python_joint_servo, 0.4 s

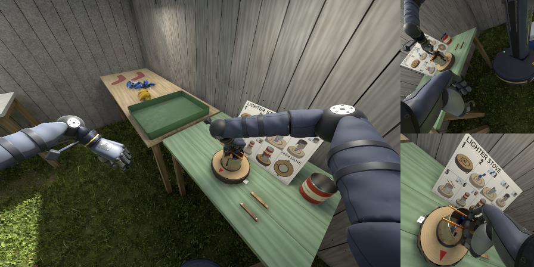R joints 95 29 -112 97 65 -96 132, 558 -201 152, -2 -2 -100, 46 -89 1, 0, tips 18 36 106, 22 51 107, 7 45 62, -10 43 55, -22 42 51. L joints 89 62 -98 88 125 -75 -85, 490 298 178, 1 3 -100, 23 97 3, 23, tips 15 -28 124, 21 -66 125, 4 -66 125, -12 -67 122, -27 -69 110. Torso joints 751. Base. Camera 134 -8 650, 75 -7 -65, -9 -100 0
right.servo_j([1.665, 0.514, -1.956, 1.699, 1.135, -1.680, 2.307])
right.gripper.move(0.000)
right.move_thumb(0.018, 0.036, 0.106)
right.move_index(0.022, 0.051, 0.107)
right.move_middle(0.007, 0.045, 0.062)
right.move_ring(-0.010, 0.043, 0.055)
right.move_little(-0.022, 0.042, 0.051)
left.servo_j([1.546, 1.081, -1.704, 1.533, 2.188, -1.313, -1.479])
left.gripper.move(0.023)
left.move_thumb(0.015, -0.028, 0.124)
left.move_index(0.021, -0.066, 0.125)
left.move_middle(0.004, -0.066, 0.125)
left.move_ring(-0.012, -0.067, 0.122)
left.move_little(-0.027, -0.069, 0.110)
torso.move(0.751)
base.move(0.000, 0.000, 0.000)

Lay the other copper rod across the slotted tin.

right.servo_j([1.631, 0.468, -1.945, 1.618, 1.184, -1.736, 2.361])
right.move_thumb(0.020, 0.041, 0.104)
right.move_index(0.021, 0.045, 0.103)
right.move_middle(0.007, 0.045, 0.063)
right.move_ring(-0.010, 0.042, 0.056)
left.gripper.move(0.024)
left.move_ring(-0.012, -0.067, 0.121)
left.move_little(-0.027, -0.069, 0.109)
